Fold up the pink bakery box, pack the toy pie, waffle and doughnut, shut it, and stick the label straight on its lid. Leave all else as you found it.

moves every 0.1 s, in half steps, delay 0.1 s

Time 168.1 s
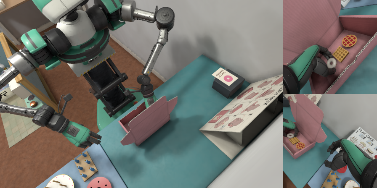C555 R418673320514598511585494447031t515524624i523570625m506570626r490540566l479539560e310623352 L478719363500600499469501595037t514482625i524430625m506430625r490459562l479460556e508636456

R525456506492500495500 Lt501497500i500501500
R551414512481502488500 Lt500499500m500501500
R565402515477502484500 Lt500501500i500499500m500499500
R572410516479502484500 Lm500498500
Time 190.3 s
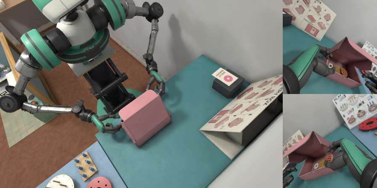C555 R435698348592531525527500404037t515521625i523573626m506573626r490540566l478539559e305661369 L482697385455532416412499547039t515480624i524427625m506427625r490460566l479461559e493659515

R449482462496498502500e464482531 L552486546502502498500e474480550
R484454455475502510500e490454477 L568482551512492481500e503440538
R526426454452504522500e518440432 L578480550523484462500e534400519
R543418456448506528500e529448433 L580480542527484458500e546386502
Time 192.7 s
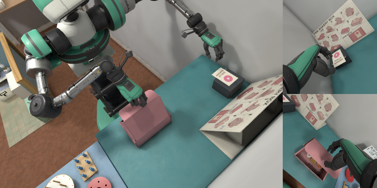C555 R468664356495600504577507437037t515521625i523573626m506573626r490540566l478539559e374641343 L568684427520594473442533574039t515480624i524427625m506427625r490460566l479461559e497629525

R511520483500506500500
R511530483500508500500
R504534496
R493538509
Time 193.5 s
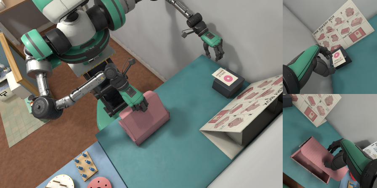C555 R467677357496600504575506434038t515521625i524575626m506573626r490540566l478539559e372646344 L568684427520594473442534574039t515480624i524427625m506427625r490460566l479461559e497629525

R484548523m501499500
R482546522496500496500t500502499i499496499
R480544522485500483500i499495499m501497499e464520501
R483538515473500470500m500497499
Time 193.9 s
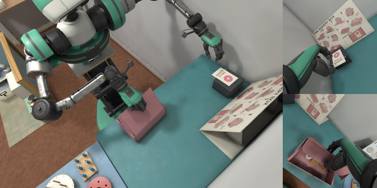C555 R464685362499600501575501434042t515517625i524573625m507574626r490540566l478539559e369650345 L568684427520594473442533574039t515480624i524427625m506427625r490460566l479461559e497629525

R487526509465500461500t501508499i500498500
R492526505460500457500t501510499m499498500r500500498l501500498
R494526504458500453500i500498500r500500497
R496524504458500451500t500509499i499497500m500497500r500500497l501500497e465536519
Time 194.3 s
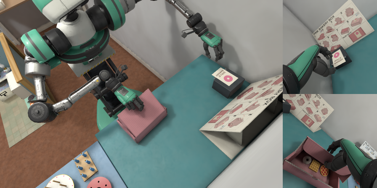C555 R462690363528593475570463438036t515520624i524571625m506571625r490541565l479540559e359656346 L568684427520594473442533574039t515480624i524427625m506427625r490460566l479461559e497629525

R498522502458500453500t501510498i499496499m500497499r500500497
R500522502462500459500t501501500i500502500m500502500r500500502l500500502
R498522504471500466500l500500502
R498520504478498474500r500499504
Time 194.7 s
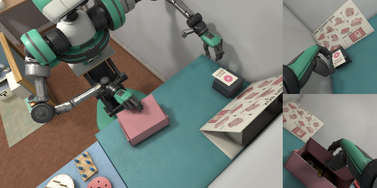C555 R463694363553570453553429454034t515520624i523570625m506570624r490541564l479539558e353664350 L568684427520594473442533574039t515480624i524427625m506427625r490460566l479461559e497629525

R499520506480498478500l500500501
R497522506484500481500e507516511
R497524506489500487500t501506500r500499500
R498518504493500493500t501507500
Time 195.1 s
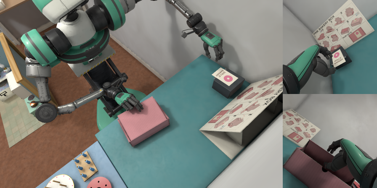C555 R462698364563556445542417464040t515517625i524572625m506572625r490541568l479539559e353668353 L568684426520594474442533574039t515480624i524427625m506427625r490460566l479461559e497629525

R498510504t501508499
Rt501508499r500499498
Rt501508499
Rt501508499
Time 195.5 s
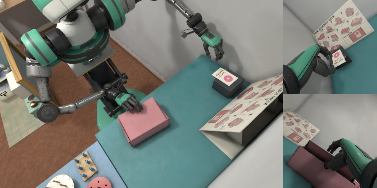C555 R462699364564554445541416465038t515519625i524572625m506572625r490541568l479539559e353670354 L568684426520594473442534574039t515480624i524427625m506427625r490460566l479461559e497629525

Rt501509499r500498498
Rr500498497
Rt501509499
hold
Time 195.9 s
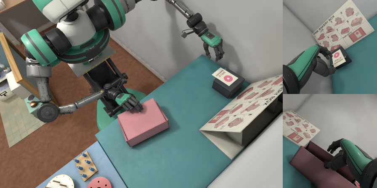C555 R462699364564554445541416465035t515521625i524572625m506572625r490540567l479539559e353670354 L568684427520594473442533574039t515480624i524427625m506427625r490460566l479461559e497629525

Rt500506499
Rt500502499i500499500r500501500
Rt499501499r500501501
R498502502509508507500t499500499i500498500
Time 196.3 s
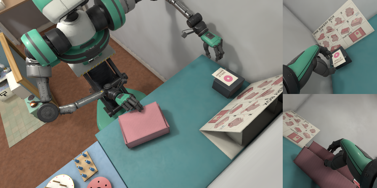C555 R462699364564553444540415465032t516526624i524574625m506572625r490539565l479539559e353670354 L568684426520594473442533574039t515480624i524427625m506427625r490460566l479461559e497629525

R497504506524524522500t499499500
R493506511539526539500t499498500i500497500e523510510
R493504511552512550500t499497501e516492495
R493502507558502551500t500496501i499496500m500499500e513482485
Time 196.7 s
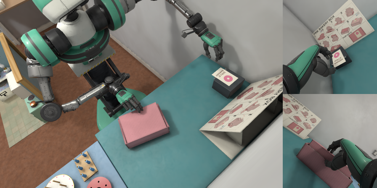C555 R461701366543575451549434443034t515525623i524574626m506573625r490540566l479539560e356672356 L568684427520594473442534574039t515480624i524427625m506427625r490460566l479461559e497629525

R494504502556500550500e519480486
R496506504550500542500
R497508508539500533500
R495512508528498524500i500498499
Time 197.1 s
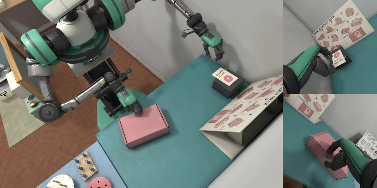C555 R458703368514598484564479426036t515522624i523572626m506572625r490540566l479539560e360668354 L568684426520594473442533574039t515480624i524427625m506427625r490460566l479461559e497628525

R498512504517500513500i500498499
R498510502509500507500
R498512502
hold
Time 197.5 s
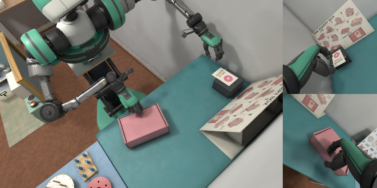C555 R458703369505600494566492425035t515521624i523572625m506572624r490540566l479539560e362668354 L568684427520594473442534574039t515480624i524427625m506427625r490460566l479461559e497628525

Rm500501501
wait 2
Rm501501502 Le496514500
Ri501499500 L502500500e494522502
Le496524500
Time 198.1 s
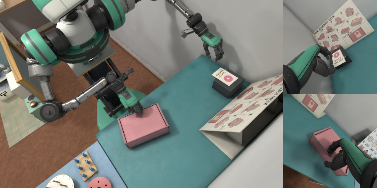C555 R458704369506600494566492425035t515521624i523572625m506572625r490540566l479539560e362668354 L568684427520594474442533574039t515480624i524427625m506427625r490460566l479461559e497629525

Le494524502
R498512502i500499501 Le494530500
Rm500501502 Le490542501
Le490544499
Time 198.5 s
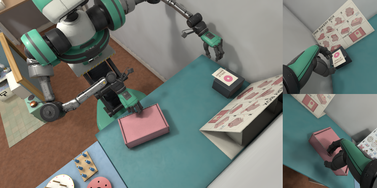C555 R458703369505600494566492425036t515521624i524572625m507572625r490540566l479539560e362668354 L568684427520594474442533574039t515480624i524427625m506427625r490460566l479461559e496635525

Ri499500500 Le488554495
Le481568492
L502500500e481574484
Le478576478
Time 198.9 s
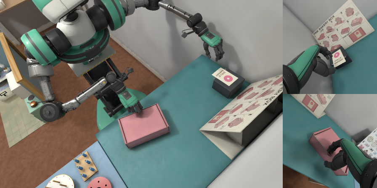C555 R458703369505600494566492425036t515521624i524572626m506573626r490540566l479539560e362668354 L568684427520594473442533574039t515480624i524427625m506427625r490460566l479461559e493647524

Le477576470
Ri500500499 Le477574462
Le476572454
Le476568448
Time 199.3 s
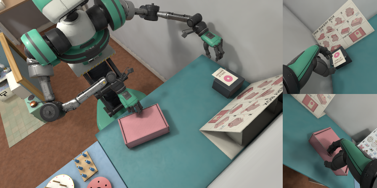C555 R458703369505600494566492425036t515521624i523572626m506573626r490540566l479539560e362668354 L568684426520594473442534574039t515480624i524427625m506427625r490460566l479461559e488663518

Le475562442
Rm501500501 Le480544453
hold
hold
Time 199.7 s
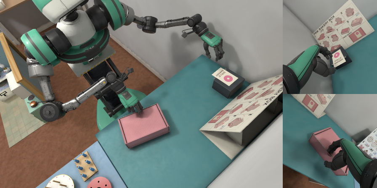C555 R458703369505600494566492425036t515521624i523572625m506573625r490540566l479539560e362668354 L568684426520594473442534574039t515480624i524427625m506427625r490460566l479461559e484676506

R494478497502494500500t500501500i500501501m500499501 L502534496483502485500t500499500m500501500
R489448487504486500500m500499500e478472476 L503566492463504471500t500495500i500504500m500505500
R485444463504474496500t500506499i500498500m499497499r500500499l500500499e453460468 L501576494459502467500
R481462443501464494500t501511498i500494499m499494498r500500497l500500498e425456470 L504568496461500469500t500495500i500504500m500505500e436544479
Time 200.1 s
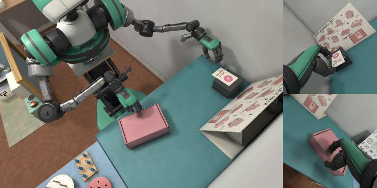C555 R457698367505600495569493428036t515522624i523573626m507572626r490540566l479539560e360665351 L569691425529588461448548570036t515479624i524427625m506428625r490460566l479461559e476682506

R476472430501456492500t500501500i500498500m500499500r500501500l500499500 L509558489470498476500t500496500i500504500m500503500e459532465
R473474420503450492500t500503499i500497499m500497499r500501500l501500500 L518538478481498486500t500496499i499502500m500502499
R473474414503448492500t499495501i500500501m500501500r500500502l501500501 L522520472489500493500t500499500i500501500m500501500
R473474414503448490500m500501500 L522508470496500496500t500497500i500501500m500502500
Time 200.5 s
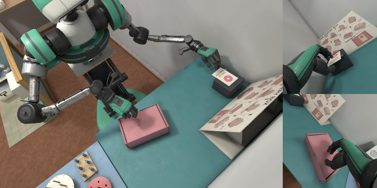C555 R452692354511599499588490453027t515527624i523569625m506569625r490540565l478539559e343655346 L571701421543571444458571557025t515473624i524433625m506433625r490460566l479461559e467689499

R473474414503448490500l500500501 L516502479t500493498i500503499m500504499r500500498l500499498
R474472410503448490500 Lt500499500i500501500m500501500r500501500l500499500
R480476429503458492500i500500499 Lt500502500m500499500l500500501
R491488467501480494500 Lt500505501r500500501
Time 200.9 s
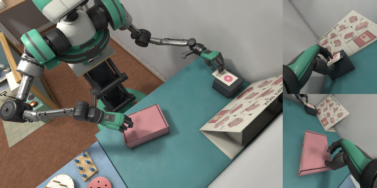C555 R447686336516599506598485490030t515524624i523569626m506569625r490540566l479539560e333646344 L575702417544569442459573555018t515468623i524434625m506436625r490460565l478461558e470689494

hold
R500500500500500500500
hold
hold
